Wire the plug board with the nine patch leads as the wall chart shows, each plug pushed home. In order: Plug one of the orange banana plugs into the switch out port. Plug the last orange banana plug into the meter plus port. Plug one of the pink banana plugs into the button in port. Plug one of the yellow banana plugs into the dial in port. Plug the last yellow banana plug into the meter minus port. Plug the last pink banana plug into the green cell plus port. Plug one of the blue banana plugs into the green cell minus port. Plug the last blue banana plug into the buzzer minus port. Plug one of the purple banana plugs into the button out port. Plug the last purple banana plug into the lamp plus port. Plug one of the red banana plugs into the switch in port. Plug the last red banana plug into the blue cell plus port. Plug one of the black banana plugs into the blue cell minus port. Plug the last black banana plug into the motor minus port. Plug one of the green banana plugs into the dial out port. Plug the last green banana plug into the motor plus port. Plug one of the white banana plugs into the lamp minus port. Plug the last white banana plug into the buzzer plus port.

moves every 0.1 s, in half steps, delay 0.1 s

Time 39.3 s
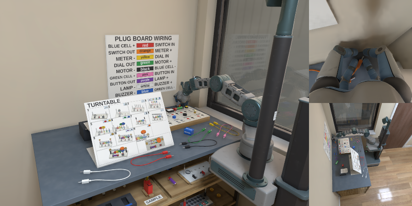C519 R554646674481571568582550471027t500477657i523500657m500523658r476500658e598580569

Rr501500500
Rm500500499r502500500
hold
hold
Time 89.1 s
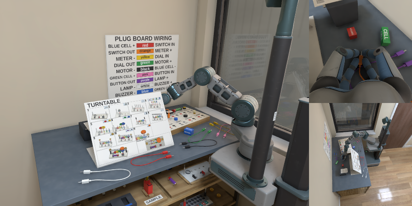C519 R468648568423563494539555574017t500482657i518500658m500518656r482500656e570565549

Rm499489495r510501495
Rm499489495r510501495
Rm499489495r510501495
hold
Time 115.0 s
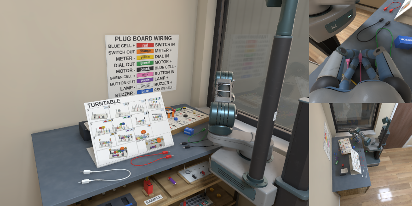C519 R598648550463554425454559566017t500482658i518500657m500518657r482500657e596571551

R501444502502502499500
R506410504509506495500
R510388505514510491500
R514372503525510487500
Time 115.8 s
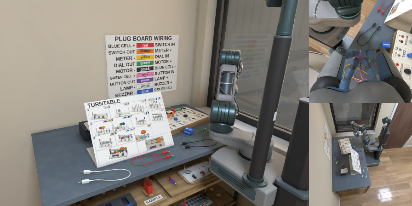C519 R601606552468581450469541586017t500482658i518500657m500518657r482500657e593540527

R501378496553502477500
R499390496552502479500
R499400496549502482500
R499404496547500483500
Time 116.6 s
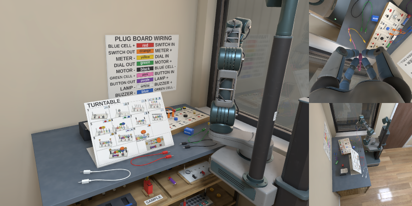C519 R602562553493598520474478594017t500482658i518500657m500518657r482500657e580534487

R499412498543498491500
R501426497538498493500
R501446497530498494500
R500472500515498495500
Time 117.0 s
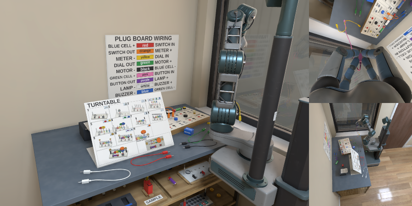C519 R602544553498588548471454584017t500482658i518500657m500518657r482500657e578536480

hold
R501500502500500500500
hold
hold
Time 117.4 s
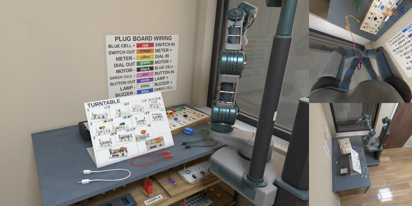C519 R602542553499586551469451582017t500482658i518500657m500518657r482500657e579536479

hold
hold
hold
hold
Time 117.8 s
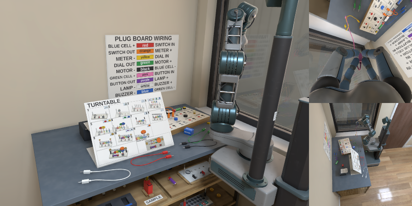C519 R602542553499586551469451582017t500482658i518500657m500518657r482500657e579536479

hold
hold
hold
hold
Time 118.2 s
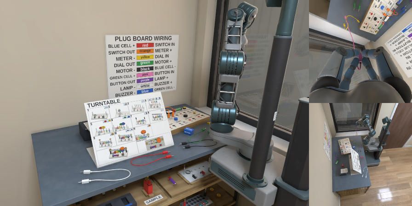C519 R602542553499586551469451582017t500482658i518500657m500518657r482500657e579536479

hold
hold
hold
hold
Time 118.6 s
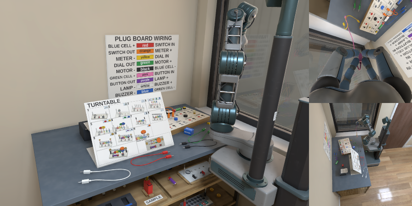C519 R602542553499586551469451582017t500482658i518500657m500518657r482500657e579536479

hold
hold
hold
hold
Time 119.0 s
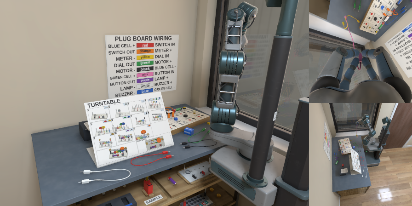C519 R602542553499586551469451582017t500482658i518500657m500518657r482500657e579536479

hold
hold
hold
hold
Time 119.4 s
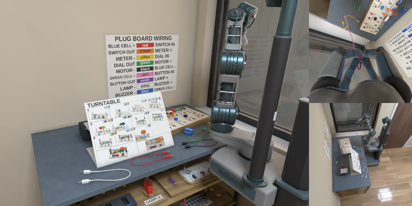C519 R602542553499586551469451582017t500482658i518500657m500518657r482500657e579536479

hold
hold
hold
hold
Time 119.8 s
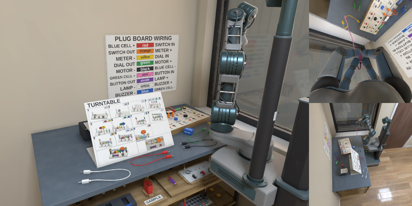C519 R602542553499586551469451582017t500482658i518500657m500518657r482500657e579536479

hold
hold
hold
hold
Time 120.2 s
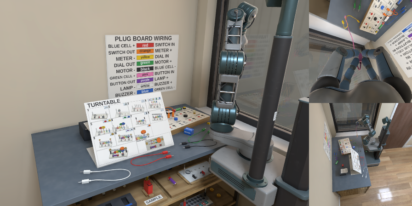C519 R602542553499586551469451582017t500482658i518500657m500518657r482500657e579536479

R496500506501514508500
R490500514500530519500
R485500523501544525500
R483500530501552532500
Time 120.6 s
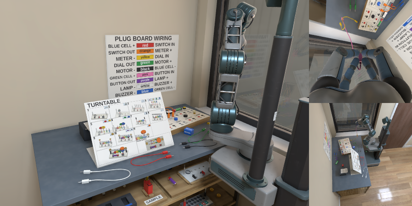C519 R601542555499586552486449585017t500482658i518500657m500518657r482500657e579536479

R484500533500558536500
R489500536501562538500
R493500539499566539500
R496498542500570540500
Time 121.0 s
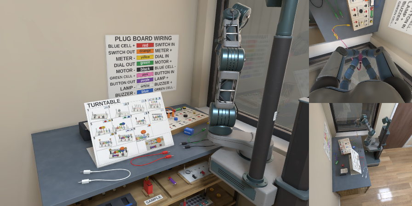C519 R598542562499586552536452580017t500482658i518500657m500518657r482500657e579534481

R502498546501572544500
R507498549502576546500
R515500548501578549500
R521500546501580549500
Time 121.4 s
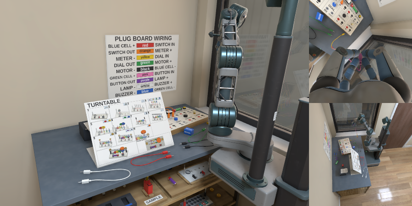C519 R599542572499586551584472547017t500482658i518500657m500518657r482500657e580533490

R528498543501582549500
R533498537501584551500
R536498530501584551500
R540500522501584551500
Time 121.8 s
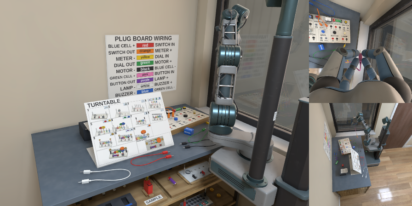C519 R605542580499586552599507489017t500482658i518500657m500518657r482500657e583533501

R542500510499584551500
R543500502499584551500
R542498493501582549500
R540500486501580549500
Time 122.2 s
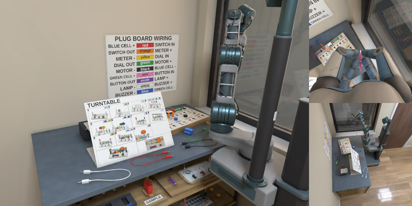C519 R614542582499586552566540436017t500482658i518500657m500518657r482500657e587533508

R535500479500578547500
R532500476497578546500
R524500472497574546500
R521500469498570543500
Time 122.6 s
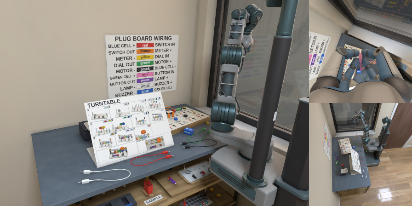C519 R621542578499586552505552415017t500482658i518500657m500518657r482500657e589533509

R514500469500566540500
R510500469498564537500
R504500469498560537500
R500500470498556535500
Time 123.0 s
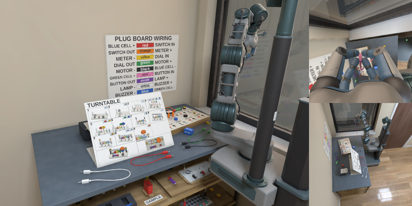C519 R623542571499585552451545426016t500482658i518500657m500518657r482500657e589533507

R499500475499548528500
R498500482499538522500
R497500491498522513500
hold
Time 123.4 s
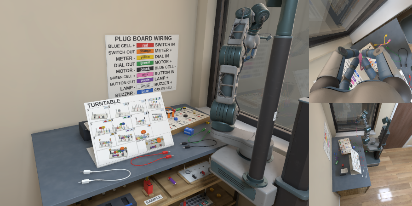C519 R623542566500585552422532447016t500482658i518500657m500518657r482500657e587533503

hold
hold
hold
R519494495504500499500
R535490490510500498500
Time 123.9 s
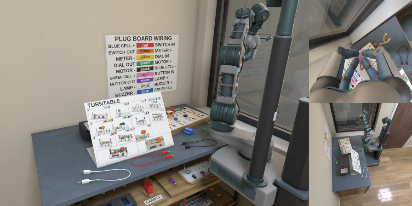C519 R623542566499586552421531447016t500482658i518500657m500518657r482500657e587533503

R536490489510500498500
R524490491506500500500
R516490492506500500500
R520492491e522506490
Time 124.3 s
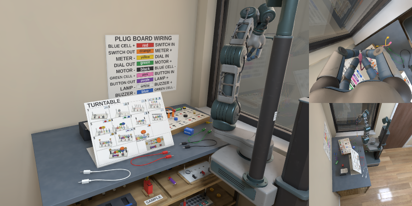C519 R629540564500582557421535449016t500482658i518500657m500518657r482500657e590533506

R521494488506500498500e532512478
R529494475508500499500e546524456
R528488454515500499500e553532441
R517484441516500498500e548536432
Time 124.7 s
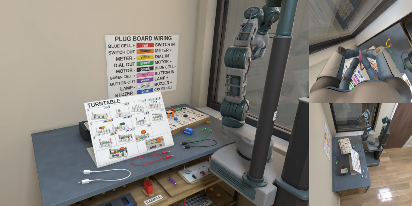C519 R634538562501579561422538451016t500482658i518500657m500518657r482500657e595535502

R509486437516500498500e539538431
R493486445515498499500e522538437
R472488453514498497500e501534444
R463490467512500498500e488530453
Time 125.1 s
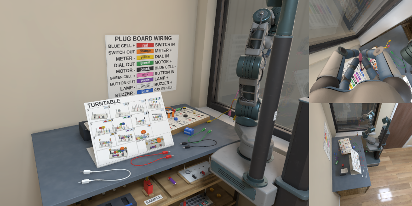C519 R635535550502571570422545456016t500482658i518500657m500518657r482500657e603543488

R465492479510500498500
R478496491
R491500499502500499500
R498500501
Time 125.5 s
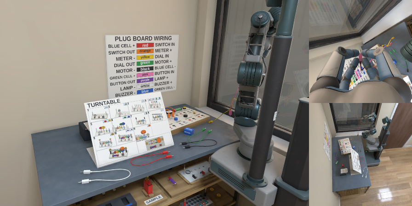C519 R629533545503566575423549460016t500482658i518500657m500518657r482500657e601548480

hold
hold
hold
hold
